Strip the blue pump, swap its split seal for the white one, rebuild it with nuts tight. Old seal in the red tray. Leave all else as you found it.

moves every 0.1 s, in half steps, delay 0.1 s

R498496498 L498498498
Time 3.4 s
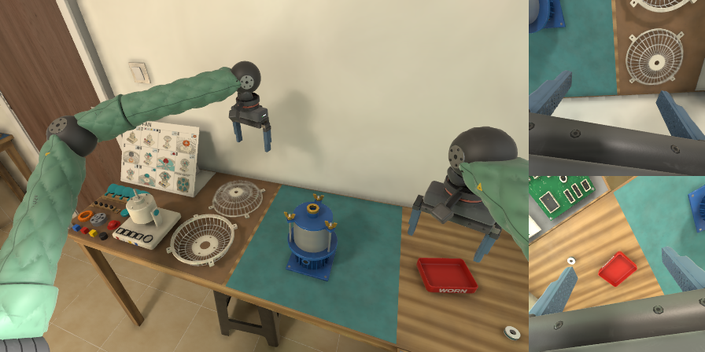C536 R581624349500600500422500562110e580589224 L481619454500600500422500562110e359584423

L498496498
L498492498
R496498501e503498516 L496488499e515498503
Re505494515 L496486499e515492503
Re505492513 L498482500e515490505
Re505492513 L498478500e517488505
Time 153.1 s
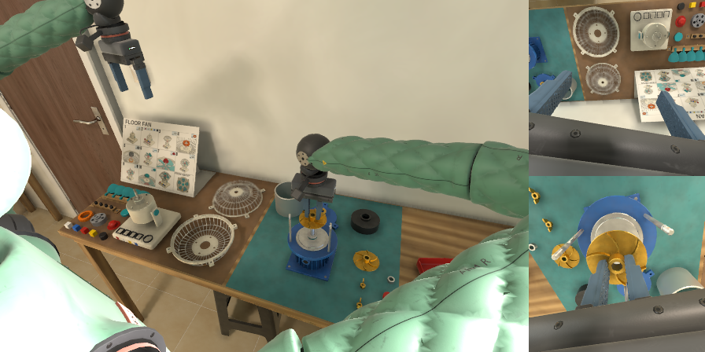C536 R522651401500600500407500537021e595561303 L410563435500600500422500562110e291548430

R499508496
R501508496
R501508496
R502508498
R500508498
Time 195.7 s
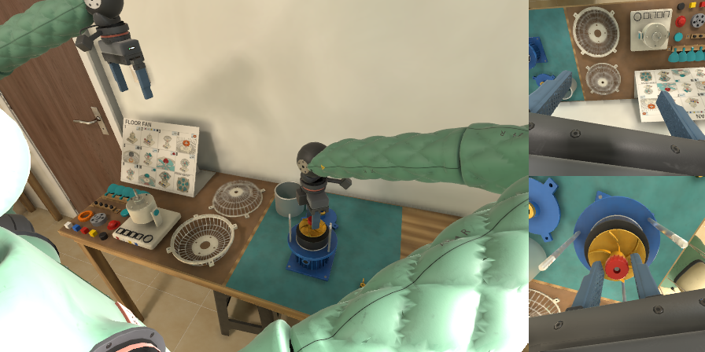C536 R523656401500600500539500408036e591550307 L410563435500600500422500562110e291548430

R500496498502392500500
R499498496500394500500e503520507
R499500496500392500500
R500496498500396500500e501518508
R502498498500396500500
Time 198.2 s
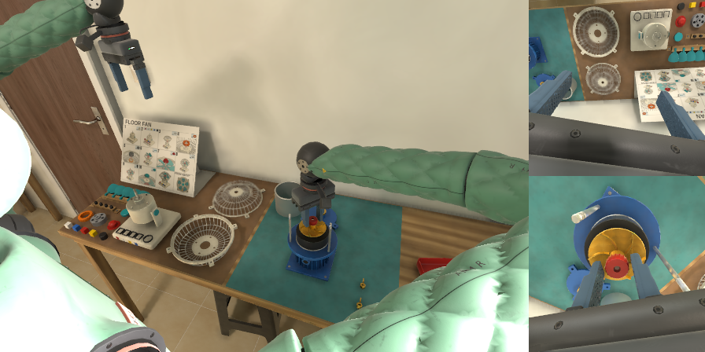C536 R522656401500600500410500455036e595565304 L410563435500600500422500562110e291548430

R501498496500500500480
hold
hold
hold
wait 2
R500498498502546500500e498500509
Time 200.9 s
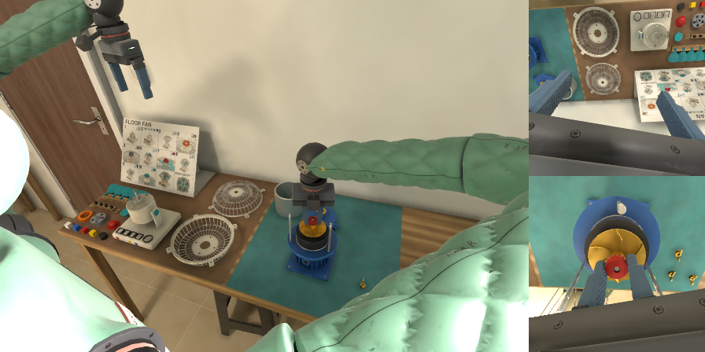C536 R522656401500600500595500470027e592554306 L410563435500600500422500562110e291548430

R502498498500608502500
R500498498500606500500
R500498498500608500500e494492511
R500498498500606500500
R500498498500604500500e492488512
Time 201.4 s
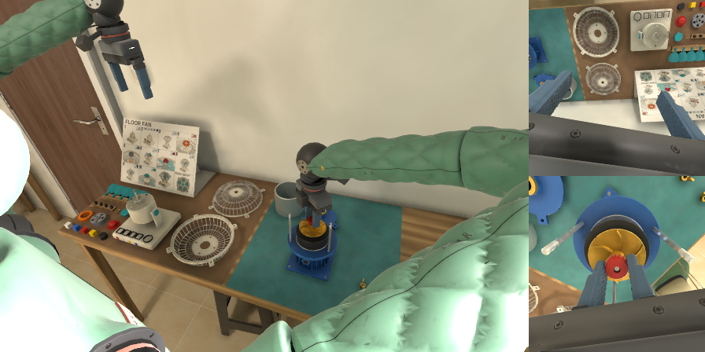C536 R523656401500600500523500403027e590550307 L410563435500600500422500562110e291548430

R500498498500606500500
R500498498502598500510e492490512
R500498498502560500509
R500498498500522500500
hold
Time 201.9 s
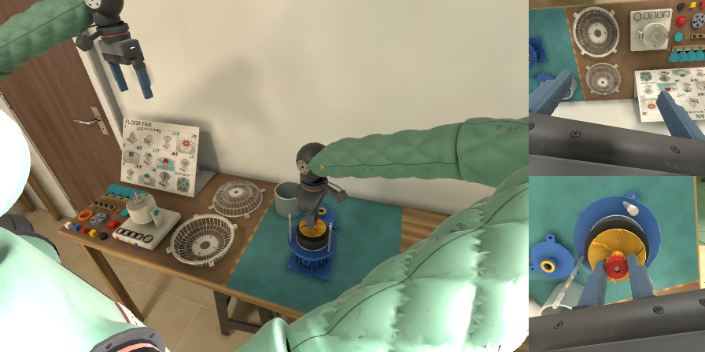C536 R522657401500600500448500415036e589546308 L410563435500600500422500562110e291548430

R501496496502492500500
R501496496502454500500
R501496496500414500500e505518505
R502498498500398500500
R500498498500394500500e503520507
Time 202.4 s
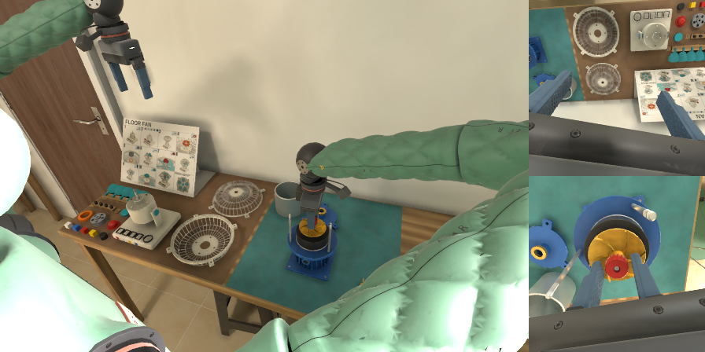C536 R523656401500600500489500401036e590549307 L410563435500600500422500562110e291548430

R500500498500394500500
R500498498500394500500
R501498496500392500500e503518506
R501498496500392500500
R500496498500394500500
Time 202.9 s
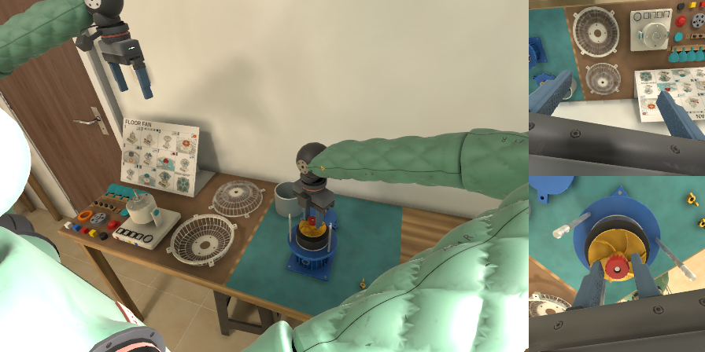C536 R523656401500600500579500439036e592553307 L410563435500600500422500562110e291548430

R500498498500394500500e505520505
R502498498500394500500
R501498496500394500500e505518503
R499498496500394502500
R500496498500394502500e501514506
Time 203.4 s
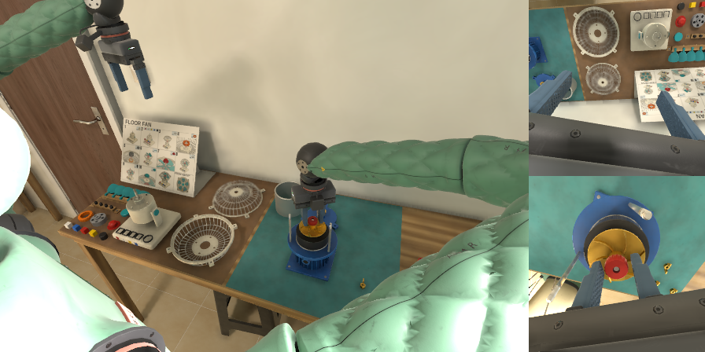C536 R523657401500600500594500535036e593557306 L410563435500600500422500562110e291548430

R502498498502392500500
R500498498502392500500e501514506
R499498496500392500500
R500498498500394500500e501514508
R502498498500394500500
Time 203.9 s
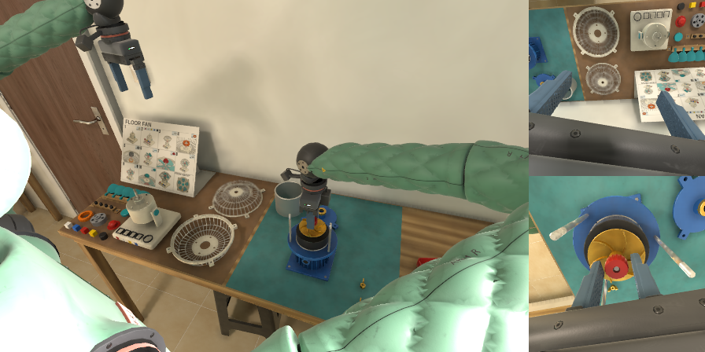C536 R522657401500600500518500598036e594559305 L410563435500600500422500562110e291548430

R502496498500394500500
R501498496500392500500e501516506
R499498496500394500500
R500498498500394500500e500510508
R502498498500392500500
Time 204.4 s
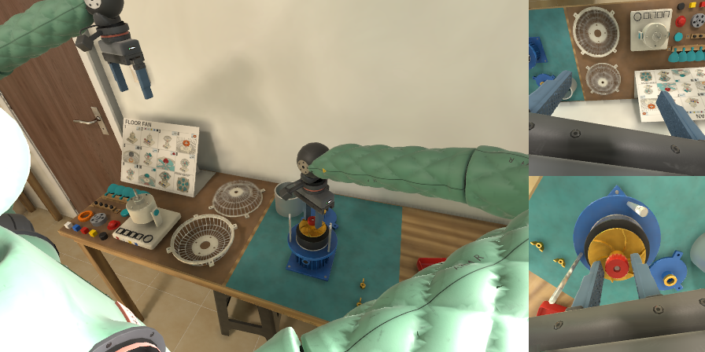C536 R522657401500600500426500567036e595562305 L410563435500600500422500562110e291548430

R502496498502394500500e499512506
R499498496500394500500
R499498496500392500500e500510508
R500498498500402500500
R500496498502438500500
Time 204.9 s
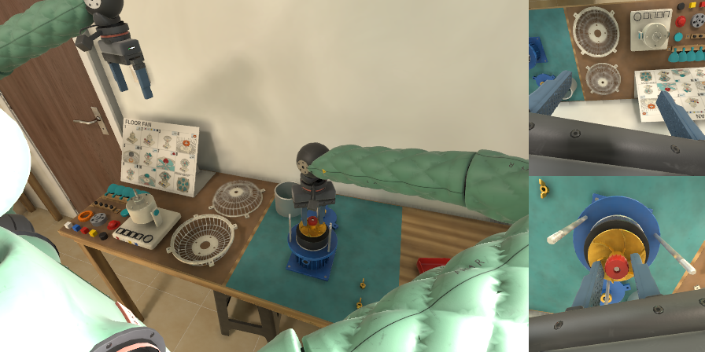C536 R523657401500600500404500472036e595564304 L410563435500600500422500562110e291548430

hold
R502498498500498500500
R502498498500500500480
hold
R499498496500500500500
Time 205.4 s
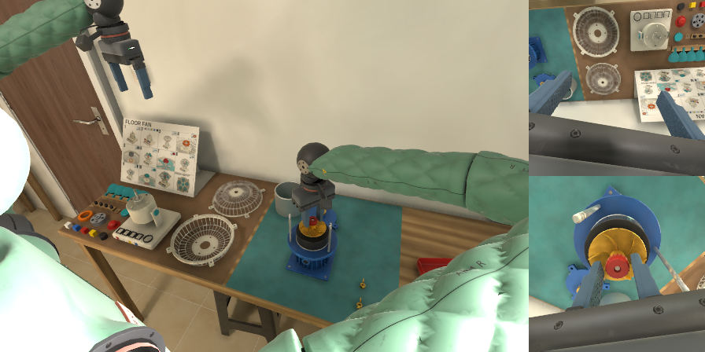C536 R523656401500600500410500456036e596565304 L410563435500600500422500562110e291548430

hold
hold
hold
R502498498500546500500e494496511
R502498498500592500500
R502498498500606500500
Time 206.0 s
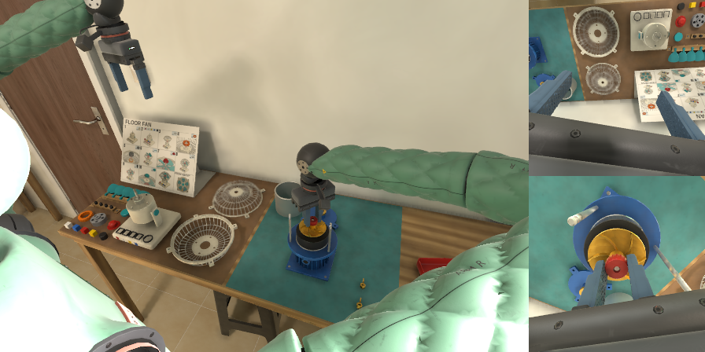C536 R522657401500600500402500478027e595563304 L410563435500600500422500562110e291548430

R502498498500606500500e496498511
R502498498500606500500
R502498498500608500500e496498511
R502498498500608500500e494492511
R502498498500606500500
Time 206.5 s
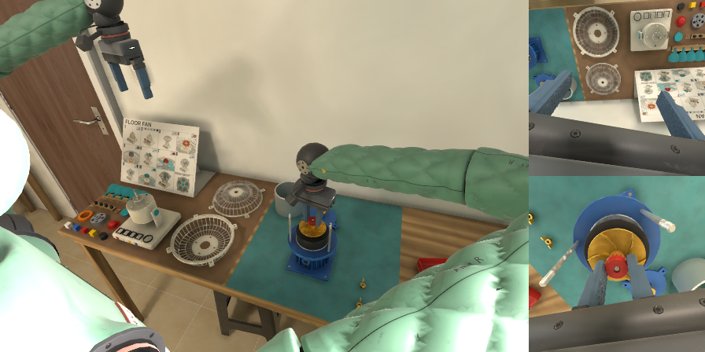C536 R522657401500600500430500572027e594561305 L410563435500600500422500562110e291548430

R502498498500608500500
R502498498500608500500e498498509
R502498498500608502500e494494511
R500498498500606500500
R500498498500608500500e494494511
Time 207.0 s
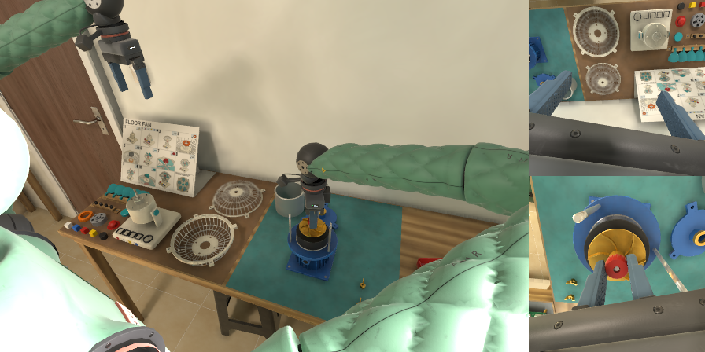C536 R522657401500600500525500597027e594559305 L410563435500600500422500562110e291548430

R500498498500606500500
R502498498500606500500e496494509
R502498498500608500500
R502498498500608500500e494492511
R502498498500606500500
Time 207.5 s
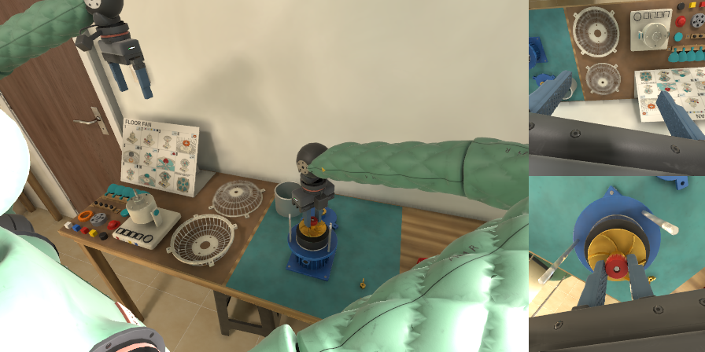C536 R522657401500600500595500530027e593556306 L410563435500600500422500562110e291548430

R500498498500608500500e494492511
R500498498500608500500
R502498498500606500500e494494511
R502498498500606500500
R502498498500608500500e492490512
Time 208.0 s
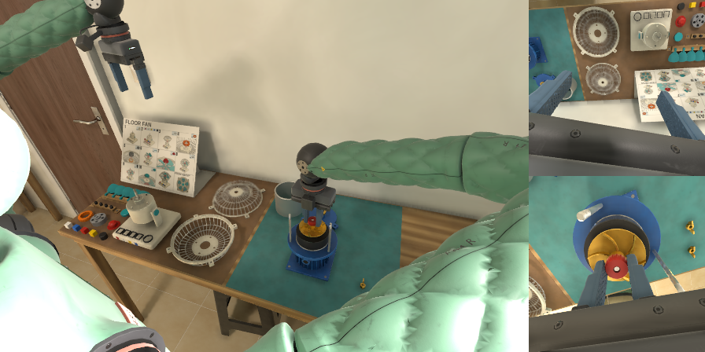C536 R522657401500600500575500434027e592553307 L410563435500600500422500562110e291548430

R502498498500606500500
R502498498500606500500e490488514
R502498498500608500500
R502498498500606500500
R502498498500600500510e490490514
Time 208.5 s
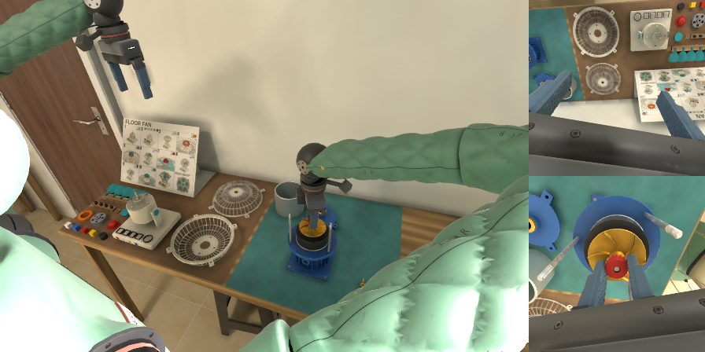C536 R522657401500600500482500402027e590549308 L410563435500600500422500562110e291548430

R502498498500560500509
R502498498500522500500
hold
R499496496500492500500
R499496496500454500500
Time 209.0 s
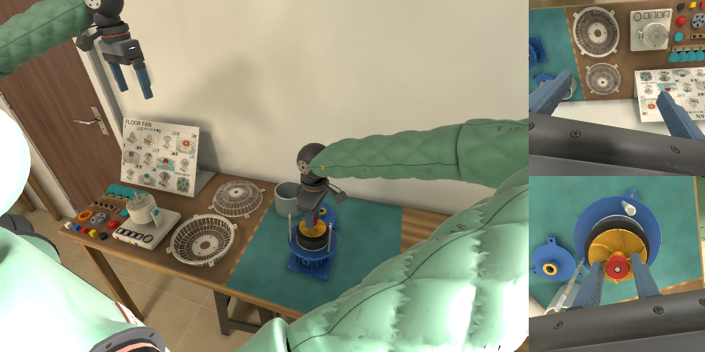C536 R523657401500600500448500415036e589547308 L410563435500600500422500562110e291548430

R499498496500414500500e503520507
R500498498500396500500
R500498498502392500500e505522505
R502498498502394500500
R502496498500394500500e503522507
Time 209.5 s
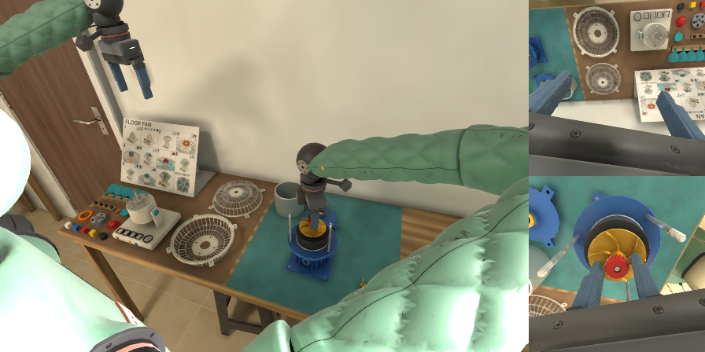C536 R523657401500600500530500405036e591551307 L410563435500600500422500562110e291548430

R499498496500394500500
R499498496500394500500e503518506
R500498498500392500500
R500496498500394500500e503516506
R501498496500392500500
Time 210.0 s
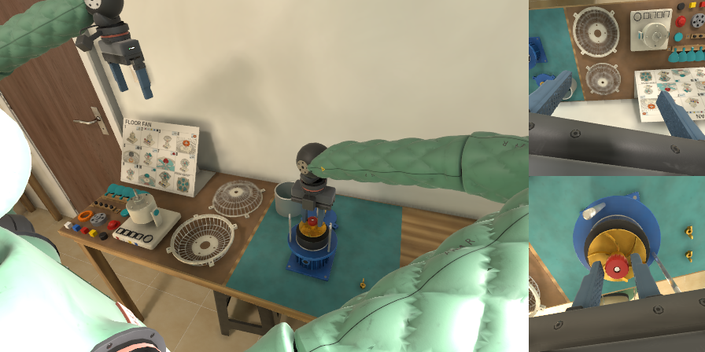C536 R522657401500600500597500475036e592555306 L410563435500600500422500562110e291548430

R501498496502392500500e501514506
R502498498502394500500
R500496498500394500500
R500498498500394500500e501518508
R500498498500392500500
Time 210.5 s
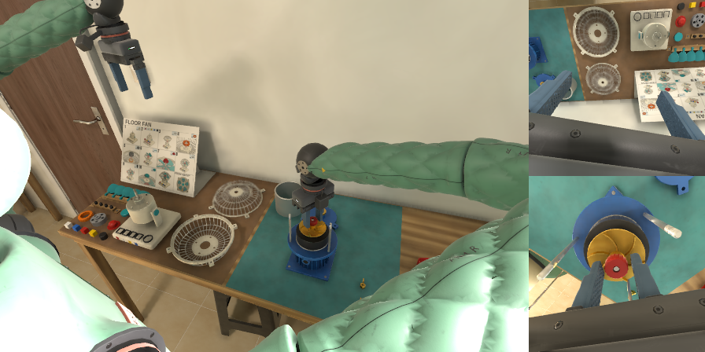C536 R522657401500600500572500570036e593558306 L410563435500600500422500562110e291548430

R499498496500394500500e501518508
R501500496500394500500
R502498498500392500500e501512506
R502498498500394500500
R500496498500392500500e500512508
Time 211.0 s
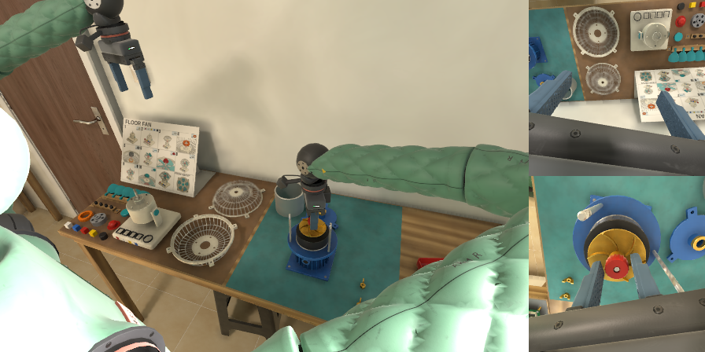C536 R523657401500600500477500597036e594561305 L410563435500600500422500562110e291548430

R499498496500394500500
R502498498500392500500e501514506
R502498498500394500500
R499496496500396500500e500512508
R499498496500394500500
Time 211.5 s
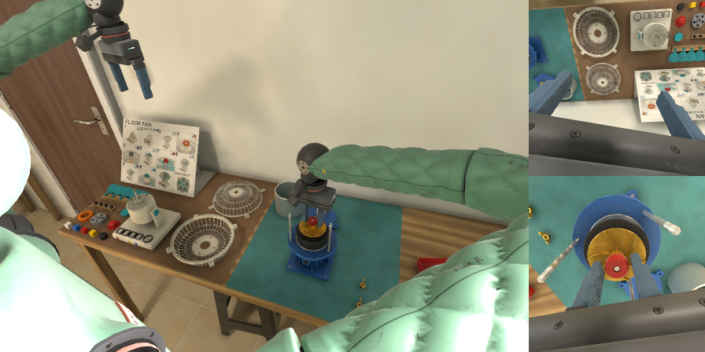C536 R522657401500600500405500532036e595563305 L410563435500600500422500562110e291548430

R502498498500392500500e500512508
R502498498500400500500
R500496498502440500500
hold
R499498496500498500500
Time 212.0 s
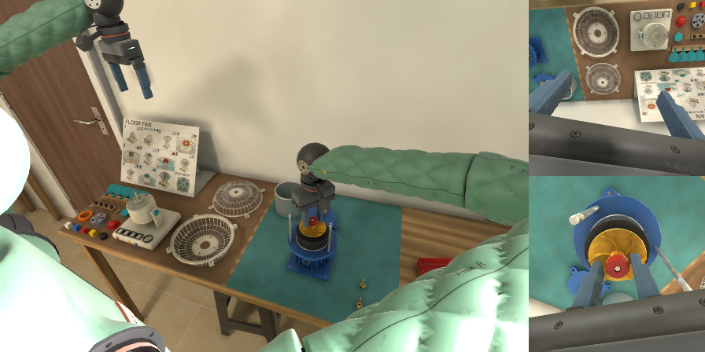C536 R523657401500600500410500456036e596565304 L410563435500600500422500562110e291548430

R499498496500500500480
hold
hold
hold
R502498498500508500500e494496511
